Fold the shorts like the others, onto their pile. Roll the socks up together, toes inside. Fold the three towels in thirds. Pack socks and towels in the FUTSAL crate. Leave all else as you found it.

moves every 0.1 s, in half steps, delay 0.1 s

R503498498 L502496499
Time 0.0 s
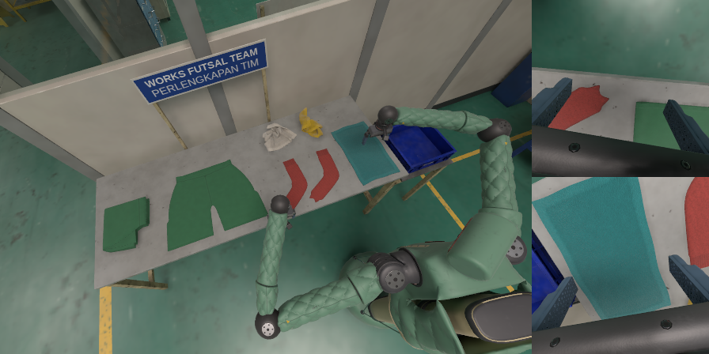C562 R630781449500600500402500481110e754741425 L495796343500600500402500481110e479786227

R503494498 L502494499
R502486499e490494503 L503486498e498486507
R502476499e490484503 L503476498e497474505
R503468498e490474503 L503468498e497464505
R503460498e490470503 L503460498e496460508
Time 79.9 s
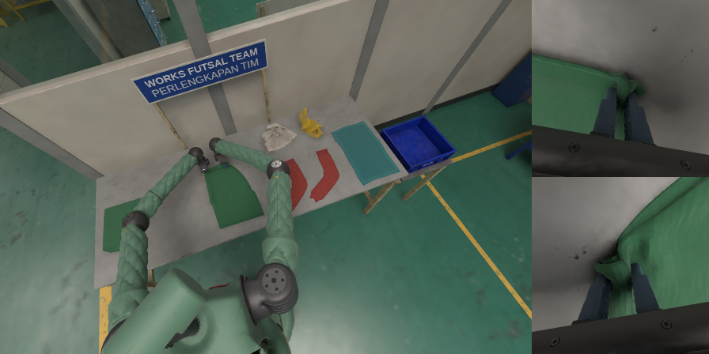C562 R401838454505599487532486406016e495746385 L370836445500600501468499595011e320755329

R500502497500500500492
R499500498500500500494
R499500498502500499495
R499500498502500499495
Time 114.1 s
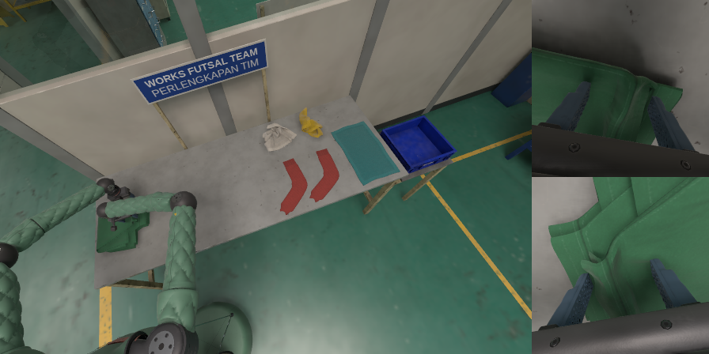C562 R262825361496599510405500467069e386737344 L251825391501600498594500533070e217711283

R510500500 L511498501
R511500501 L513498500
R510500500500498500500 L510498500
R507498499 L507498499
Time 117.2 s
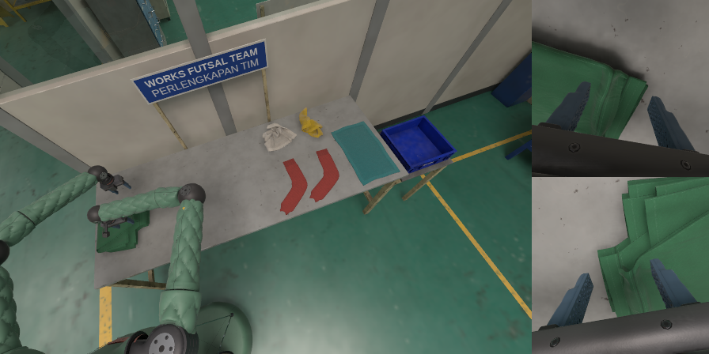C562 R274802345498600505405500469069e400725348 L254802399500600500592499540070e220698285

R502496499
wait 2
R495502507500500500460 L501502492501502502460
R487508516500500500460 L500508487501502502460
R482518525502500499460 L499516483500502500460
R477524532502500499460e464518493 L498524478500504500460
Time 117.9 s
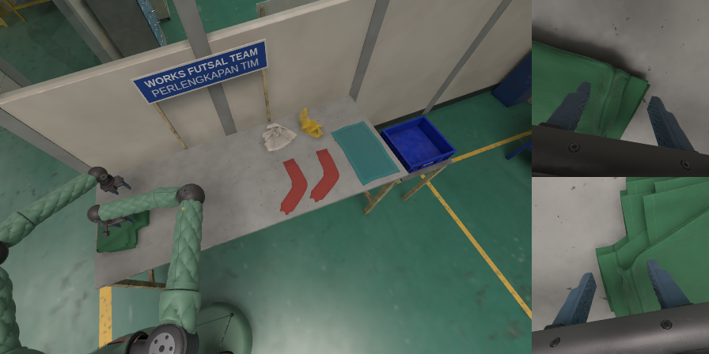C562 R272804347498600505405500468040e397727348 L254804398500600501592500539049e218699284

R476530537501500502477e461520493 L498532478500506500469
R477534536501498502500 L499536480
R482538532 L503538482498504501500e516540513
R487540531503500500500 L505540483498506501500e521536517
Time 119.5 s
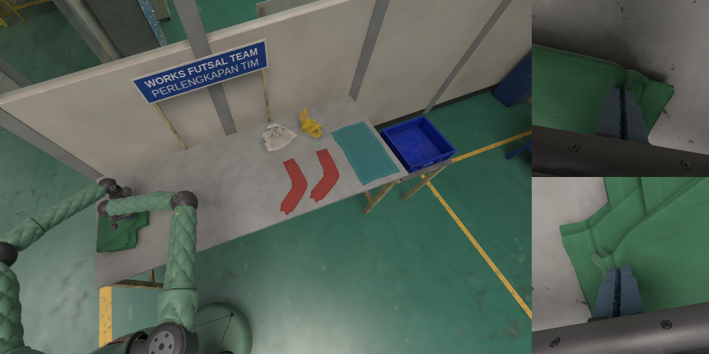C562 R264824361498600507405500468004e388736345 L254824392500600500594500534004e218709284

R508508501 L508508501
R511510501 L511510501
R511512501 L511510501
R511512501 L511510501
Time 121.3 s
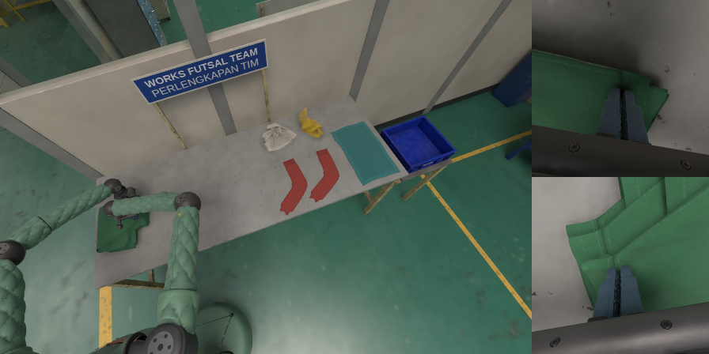C562 R268829363498600507405500468004e391738344 L258829393500600500594500534004e222712287

hold
hold
L505500496
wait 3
R503480498500500500540 L504478499500502500540
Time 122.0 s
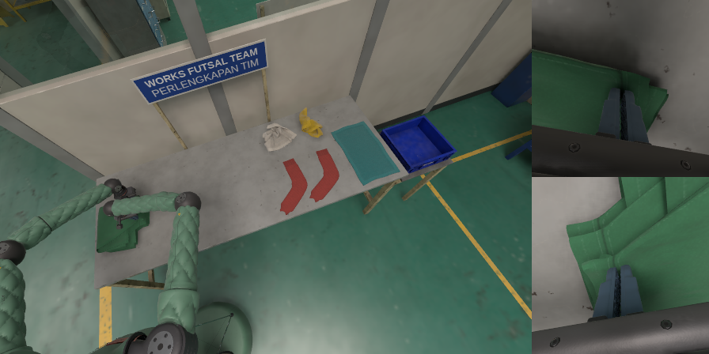C562 R268829363498600507405500468004e391738344 L258829393500600500594500534004e222712287

R505458496500500500540 L504456499500500500540
R508436491500500500540e496496501 L500432497500492500540e501480502
R515424483499500498540e503470507 L497416493502482499540e494466499
R526424474497500500537e516462510 L486412486502472499530e489462493
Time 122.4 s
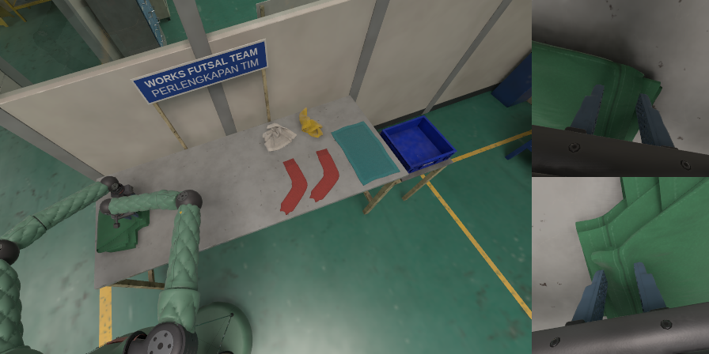C562 R270818361498600506405501468052e394733346 L258817393500600500592500539044e218703285

R536434468497500500500e527474509 L474426474500466500500
R545444464496500498500e538486506 L467432468498462501500
R553450460496500498500e541484506 L459440461498462501500
R559456458494500499500e545486505 L455444457500462500500
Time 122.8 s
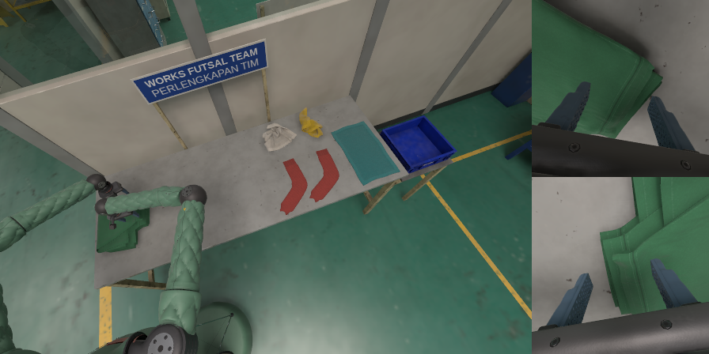C562 R278805354499600504405500468070e403726348 L251803387500600500578500562070e211692278

R560460460494500499500 L457448453500462500500
R558464464496500498500 L461452452500462500500
R555466466496500498500 L465458453500462500500
R547470475 L473462457500462500500e473500473
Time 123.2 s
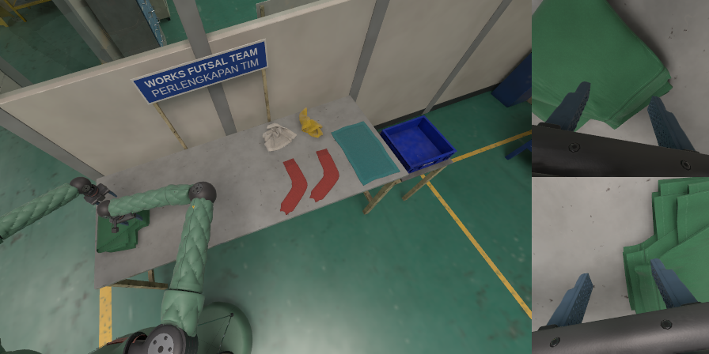C562 R290798346500600501405500468070e415723349 L242793377500600501558499581070e201684267

R542474485 L482468458499462498500e472516474
R540478489499500498500 L485470456499462498500e474510474
R538478490 L488472453498464501500
R538478490 L490470449498464501500
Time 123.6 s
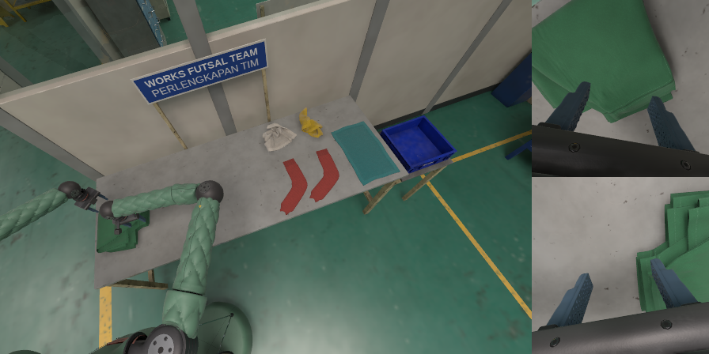C562 R298793344500600500405500468070e423720348 L238787368500600501533500594070e194681258

R538480490 L493472447500464500500
R538482490e529492498 L493474444500462500500
R537482491 L493474444500462500500e472518468
R535482493 L495474443500462500500
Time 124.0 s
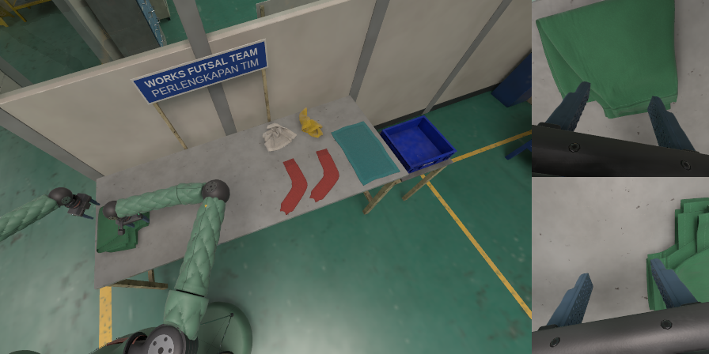C562 R306790342500600500405500468070e431717348 L236782357500600501506499600070e187678248

R535484493 L495480440497462500500
R535484495 L498478443497462500500
R536484497 L501480440500462500500
R535484495 L504478441500462500500e486490470
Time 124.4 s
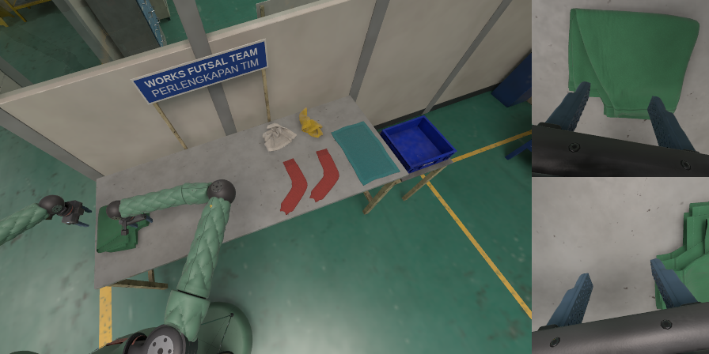C562 R313787341500600500405500468070e438716347 L235778344500600500478500598070e181677238

R532486495 L505480442500464500500
R533488497 L503482443498462501500e482510471
R532486498 L505484445498462501500e478526469
R530486499 L506484447499462498500e481520469
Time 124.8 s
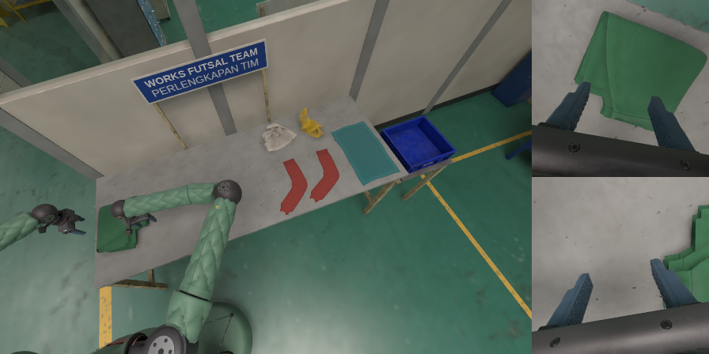C562 R319784340500600500405500468070e444715345 L235775333499600500452499588070e176676228

R527488499 L508484450499464498500
R527488499 L512484454500464500500
R528488500 L512486457500462500500
R527488499 L514486460500462500500
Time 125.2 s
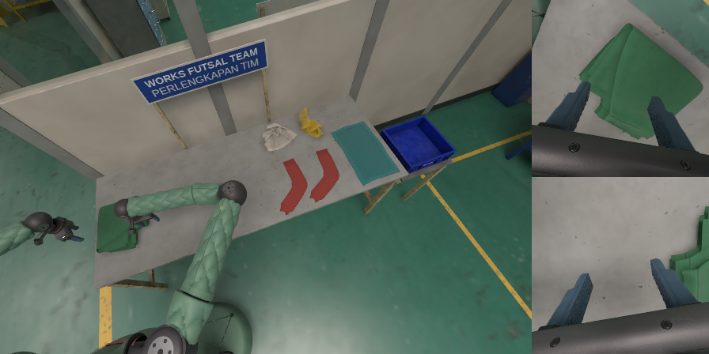C562 R325782341500600500405500468070e450714344 L237772323500600500430500571070e173677220

R524488498 L513486464498464501500e498492491
R524488501e515494496 L514486466498462501500e500492497
R524488501e515492496 L514486466500462500500e500498497
R524488501 L514488466500462500500e498498494
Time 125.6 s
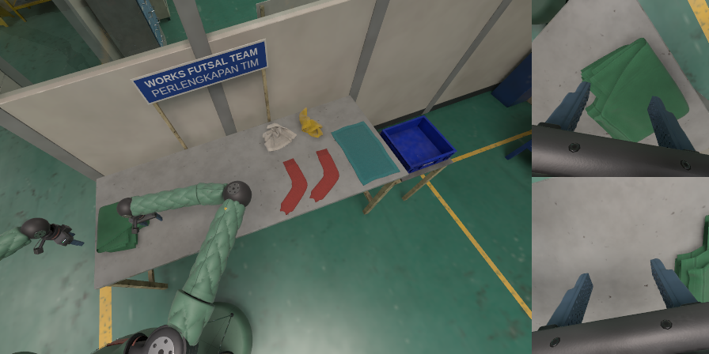C562 R329780341500600500405500468070e455712342 L239770316499600500413499549070e172675215

R523490500 L512490467499464498500e499498496
R523490500 L512488470499462498500
R521490501 L512488470500462500500
R521492501 L513490472500462500500
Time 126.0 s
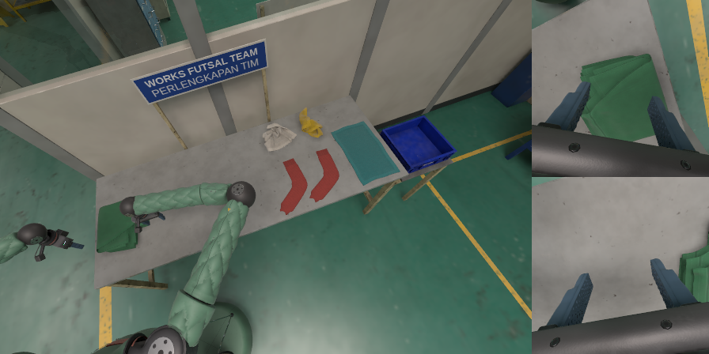C562 R333778341500600500405500468070e459711341 L241768309500600500403500523070e171674211

R520492502 L513490472500462500500e496514495
R520492502 L512492473500462500500e492528493
R517490502 L510492474500464500500e493524495
R514492502 L508492481500470500500
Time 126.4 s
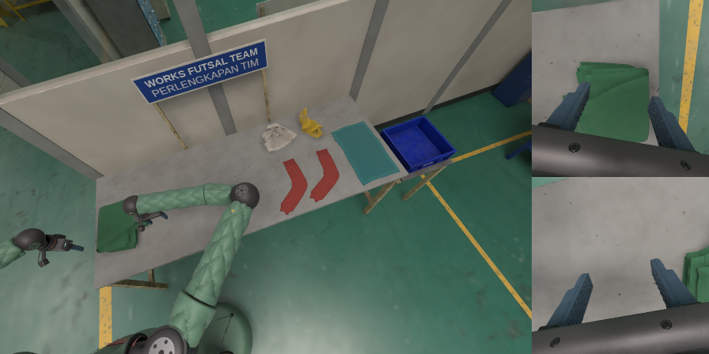C562 R337777342500600500405500468070e463711339 L243767304500600500400500496070e169677207

R511494501 L508494484500478500500
hold
R504498499 L505498496500496500500
hold
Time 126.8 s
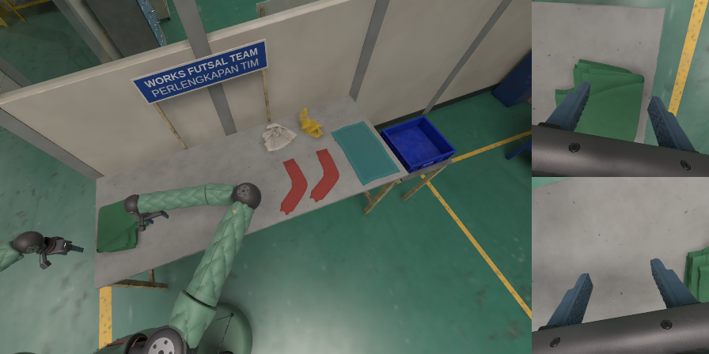C562 R338777342500600500405500468070e464710339 L244767302500600500401500485070e168678206

hold
L502496499
hold
B500499500
B501496499
B502490497
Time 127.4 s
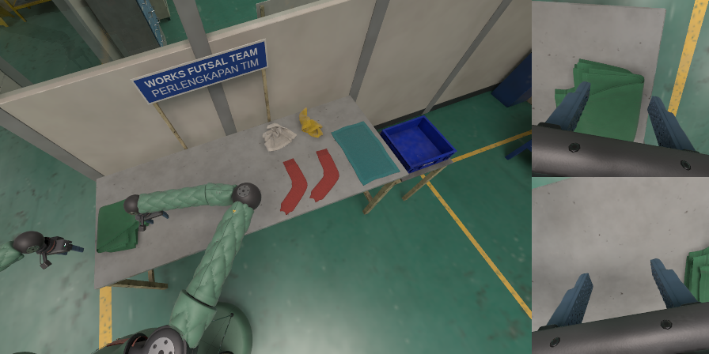C562 R338777342500600500405501468070e465710339 L244767302500600500401500485070e169678206

B503484494
B503479493
B504474491
B505469489
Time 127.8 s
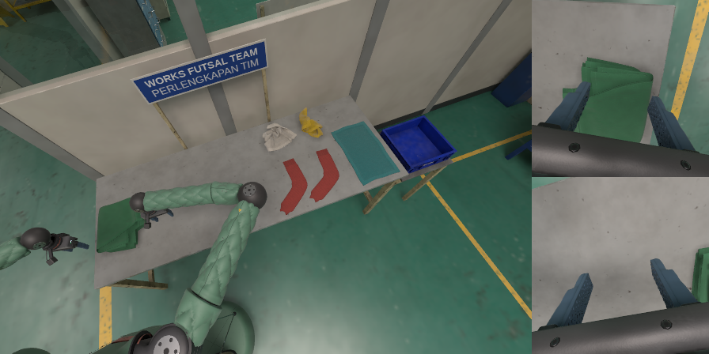C562 R348777346500600500405501470070e476711341 L252767308500600500401500487070e177677215

B506465487
B507460486
B507456484
B508451482
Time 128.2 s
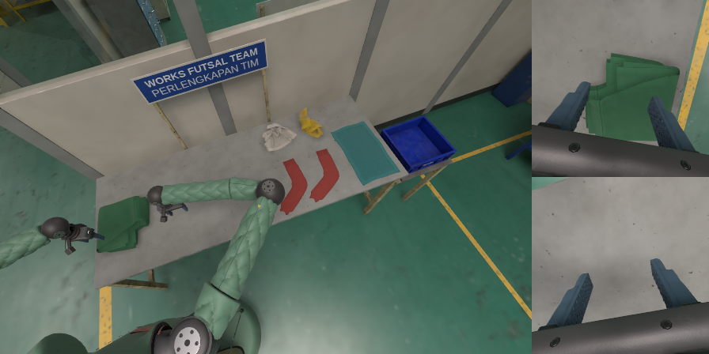C562 R368777354501600500404501473070e497711344 L271767319500600500400500491070e194678230

B508448481
B509444480
B509440479
B510437478
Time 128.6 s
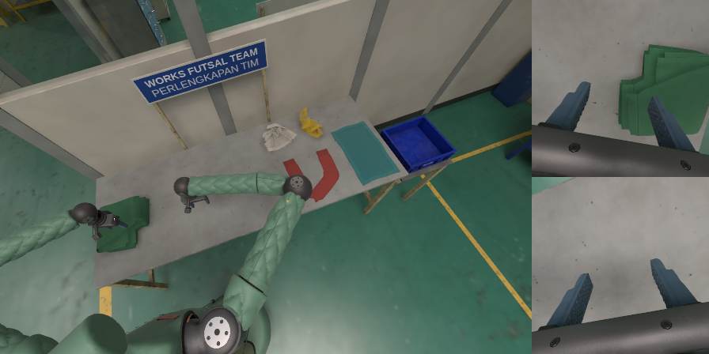C562 R398777364501600500402501479070e528710347 L300767335500600500400500497070e218678251

B510436477
B510436477
B510432476
B510432476
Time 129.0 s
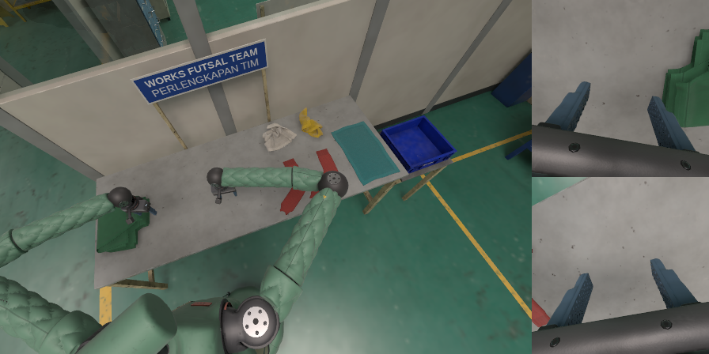C562 R435777374500600500401500485070e563710348 L335767351500600500400500503070e248678273

B511431475
B511432475
B511431475
R503498498 B510433476
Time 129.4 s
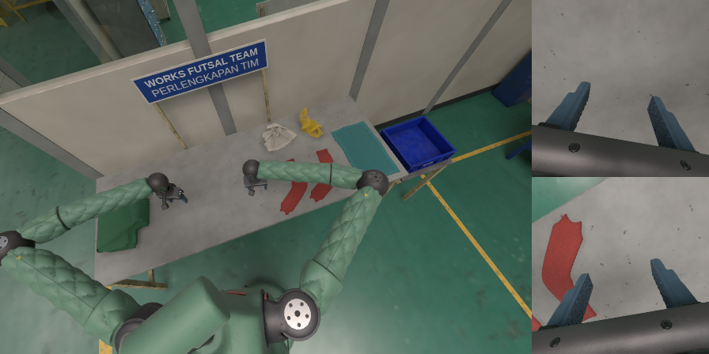C562 R476777381500600500400500493070e601711346 L374767366500600500401500511070e281678294

B510432476
B510436477
B510437477
B510438478
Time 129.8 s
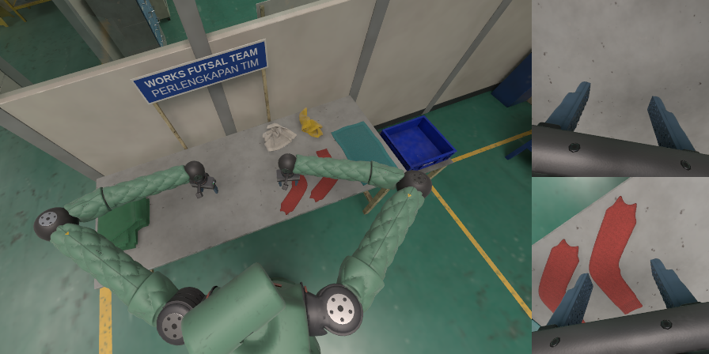C562 R515777385500600500400500500070e638710342 L413766378500600500402500518070e314678312

B509441479
B508445480
B508446481
B508452484
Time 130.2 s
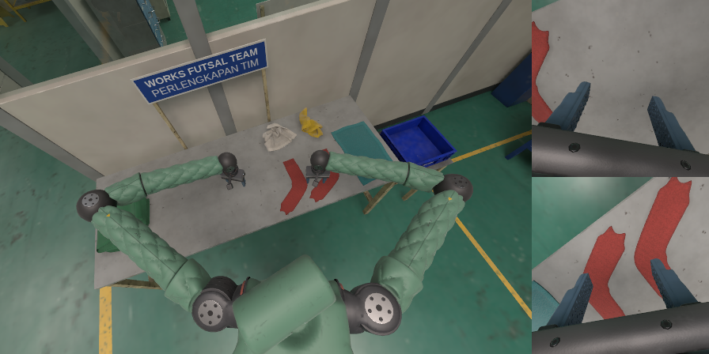C562 R550777387500600500400500506070e668710336 L447767386500600500403500523070e344678326

B507455484
B506461486
B506466488
B505470489
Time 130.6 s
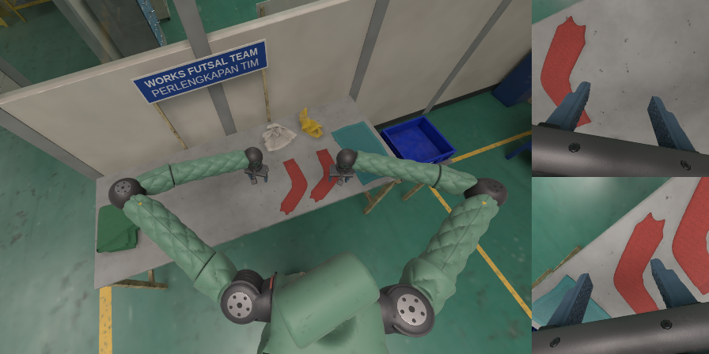C562 R576777387500600500401500510070e690710331 L473766390500600500404500528070e366678335

B504475491
B503480493
B503486495
B502491496
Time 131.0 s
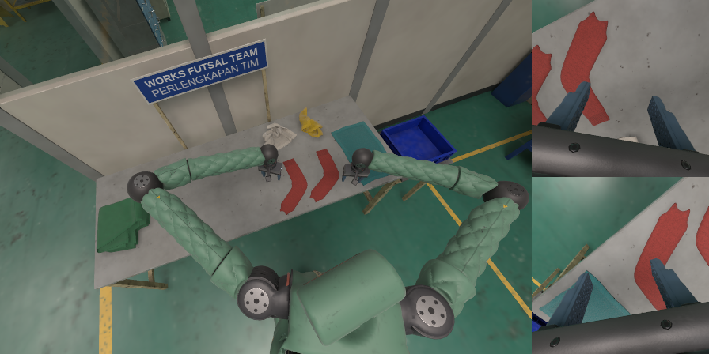C562 R590777386500600500401500513070e701710328 L487766392500600500405500530070e377678339

hold
hold
hold
hold
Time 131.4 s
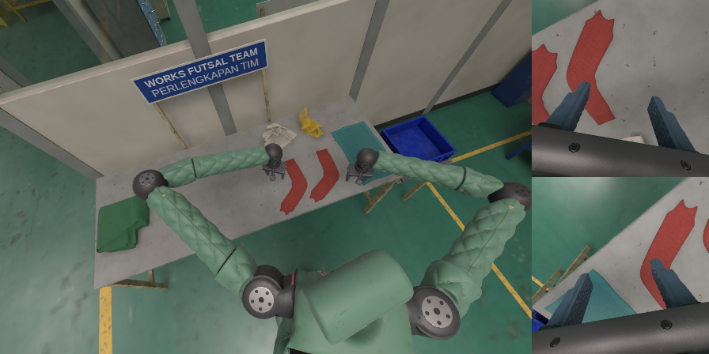C562 R592777386500600500401500513070e703710328 L489767392500600500405500531070e379678339

hold
hold
R498498514500492500472 L509498498500496500472
R492498532500484500500 L513500497500490500500
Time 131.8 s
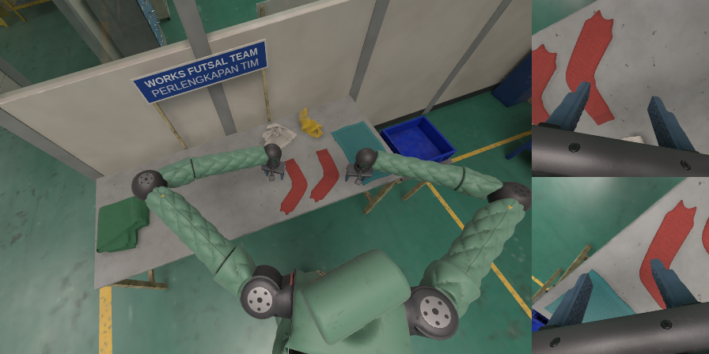C562 R592777387500600500401500513070e702711328 L489767392500600500405500530070e379678340

R483500552500474500500 L519504498500482500500
R478504566500466500500 L526506497500478500500
R477506574500462500500 L532510498500476500500
R479508570501462502500e455502543 L532514498500476500500
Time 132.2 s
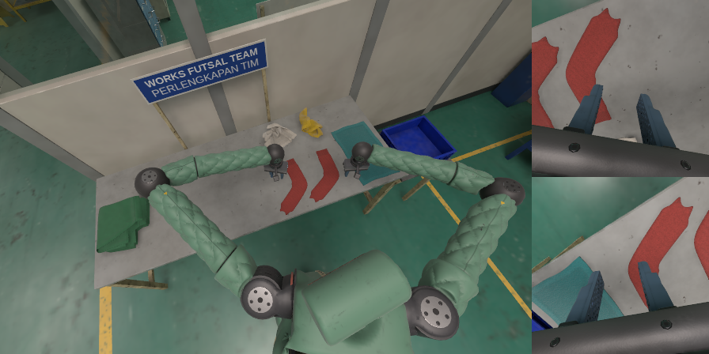C562 R588778399501600500400501492042e695712336 L493768392500600500402500518042e383677344

R480508567501462502500 L533516497500476500500e537498537
R483510565502464499500 L532516495500476500500
R483512565503462500500 L537520496503476500500
R483518562501464502500 L536526497500476500500
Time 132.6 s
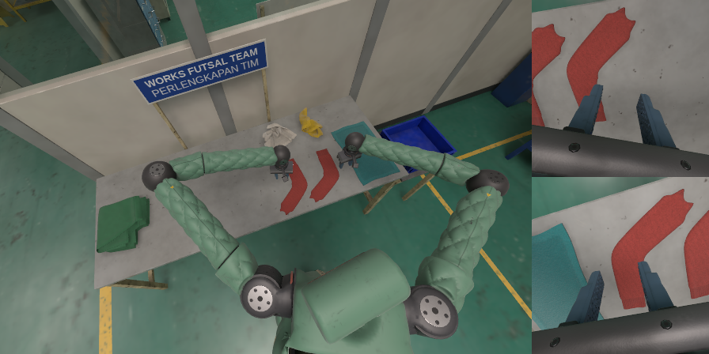C562 R583780414501600500407500465042e686712344 L500772392500600500400500499042e389677350

R483518559500464500500 L537526496500478500500
R483520559500462500500 L539528497500476500500
R484522557503464500500 L539532497500476500500e547510542
R487522554503464500500 L542532498500476500500
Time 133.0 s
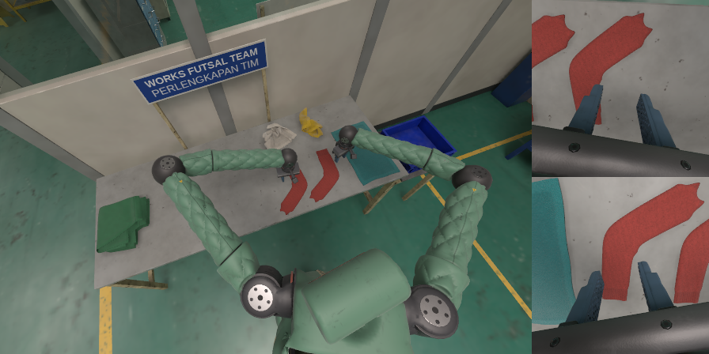C562 R579785428500600499420500440042e677715350 L508779392500600500402500482042e397678357

R486524552501462502500 L543534496502476499500
R487526551500462500500 L542536495502476499500
R486528550502464499500e445518531 L542536498500476500500
R486528550503464500500e446520528 L543540496500476500500
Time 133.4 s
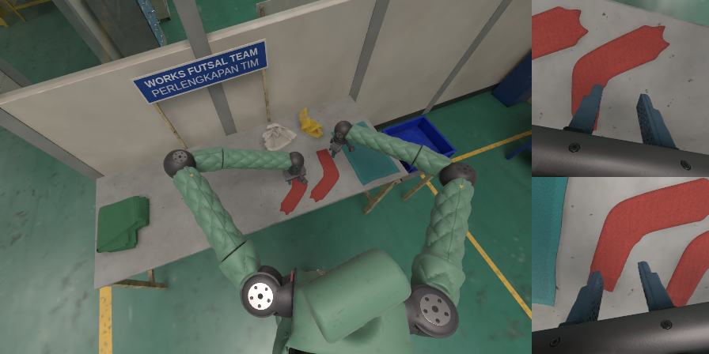C562 R576791439500600499439499421042e668718356 L516787392500600500407500464042e405682364

R489530547501464502500e446522528 L544540498500478500500
R489532544500462500500 L544540498500478500500
R490534542502462499500 L546542497500476500500e558532538
R490532542503462500500 L547542498502476499500e557528536
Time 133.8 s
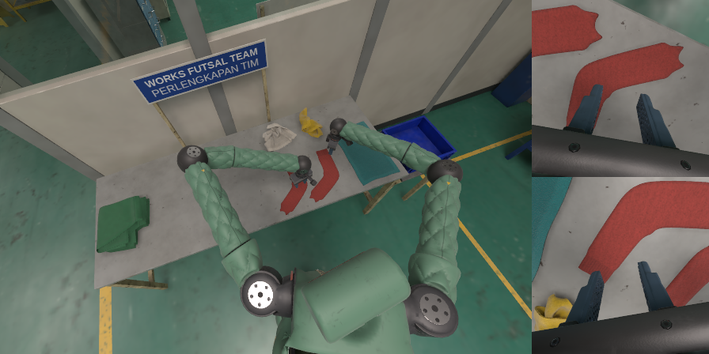C562 R573799450500600499463499407042e659721360 L525797392500600499414499449042e415686371

R491536540501462502500 L547544498503476500500
R491538540500464500500 L547546495500476500500
R490538542500464500500 L554546498500480500500
R491548540503462500500 L562554497500484500500e576546537
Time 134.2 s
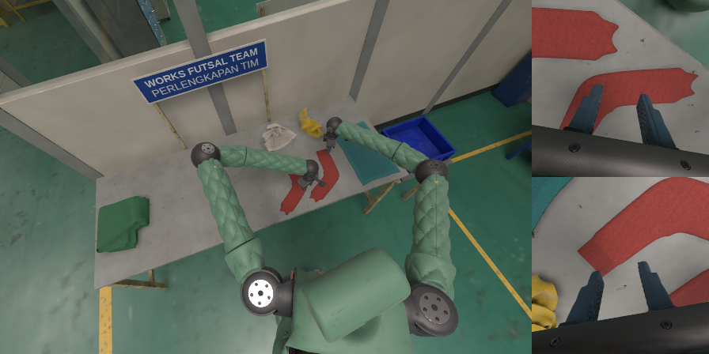C562 R571807459500600499489499401042e650726364 L535806392500600499424499435042e427692378

R494558538503462500500 L566558499502486499500e576548534
R495564532502464499500 L564564497502486499500e572556529
R496576521500468500500e429554511 L546574497500486500500e562564523
R497576512501472502500e437552507 L529576498500488500500e549564517
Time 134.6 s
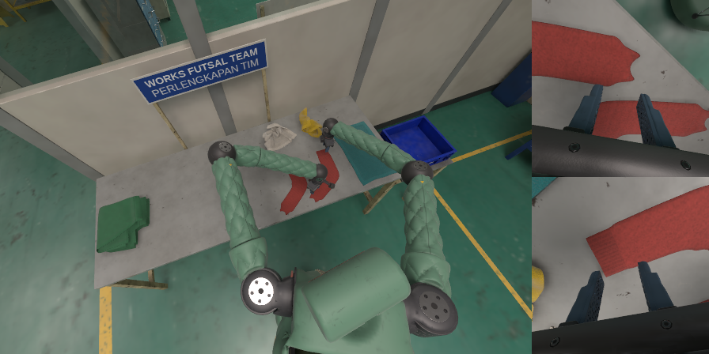C562 R569820467500600499516499401042e640734366 L548820392500600500431500427042e441702384

R499568506503482500500 L513568497
R502554499 L503554495
R500526497 L500526497
hold
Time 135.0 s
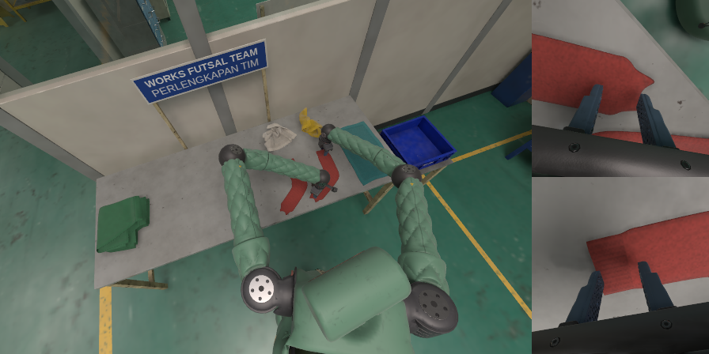C562 R569834469500600500527500404042e636740366 L550834392500600499435499424042e445710385

hold
hold
hold
hold
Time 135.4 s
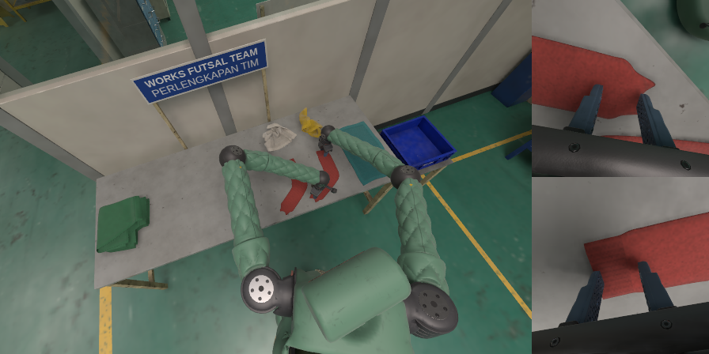C562 R569834469500600500527500404042e636740366 L551834392500600500434500424042e445710385

L503498500
R503496498
R503496498
L502498499
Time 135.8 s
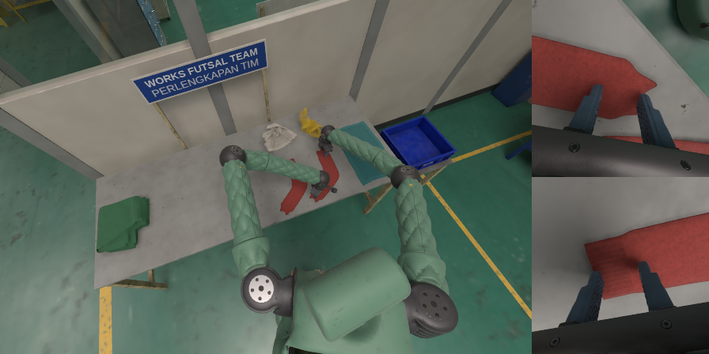C562 R570834469500600500527500404042e636740366 L551834393500600500434500424042e445710385

hold
hold
R499502498 L499504496
R498514497 L498514494
R498518497 L499518496
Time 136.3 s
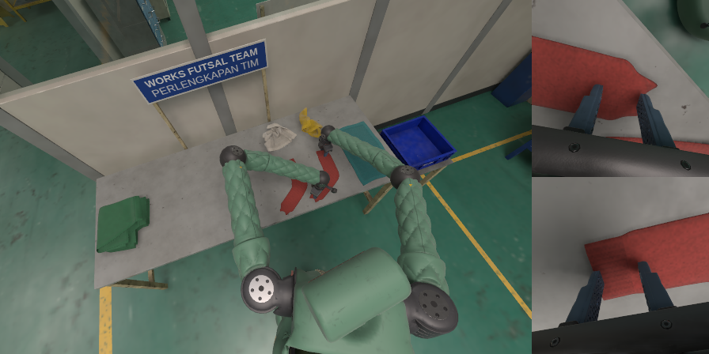C562 R569836469500600500527500404042e635741366 L551836392500600500434500424042e445711385

R500510497 L500512497
R500504497500500500500 L500504497
R502502496 L500502497
R502502496 L500502497
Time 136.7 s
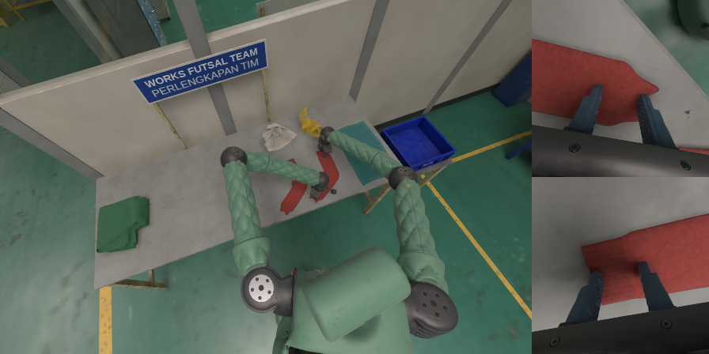C562 R569838469500600500527500404042e634742366 L550838392500600500434500424042e445713385

L500502497
hold
L500502497
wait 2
R500502497500500500490 L500502497498500501490
R500504497500500500490 L500502497498500501490
